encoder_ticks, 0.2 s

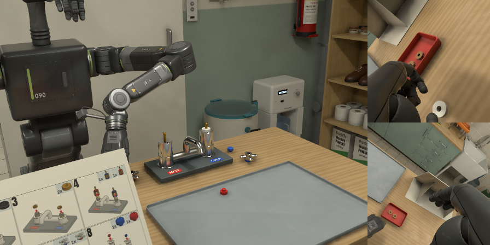R joints 139 4 -76 65 -89 107 -118, 435 39 1341, 0 0 -100, 100 0 0, 96, tips 15 -12 123, 21 106 124, 4 106 125, -13 107 122, -28 104 102. L joints 101 37 -110 111 56 -51 63, 494 74 887, 0 0 -100, -90 44 0, 20, tips 17 -22 106, 17 -71 108, 6 -43 74, -10 -40 66, -21 -39 59. Torso joints 262. Camera 1453 -177 1402, -84 43 -34, 46 88 -4
3626,2088,1184,2783,1033,3260,705,96,15,-12,123,21,106,124,4,106,125,-13,107,122,-28,104,102,3198,2468,800,3309,2689,1463,2763,20,17,-22,106,17,-71,108,6,-43,74,-10,-40,66,-21,-39,59,262

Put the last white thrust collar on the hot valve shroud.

3626,2089,1184,2784,1032,3260,705,96,15,-12,123,21,106,124,4,106,125,-13,107,122,-28,104,102,3199,2468,800,3308,2692,1463,2760,19,16,-23,106,17,-71,108,6,-43,74,-10,-39,66,-21,-39,59,262
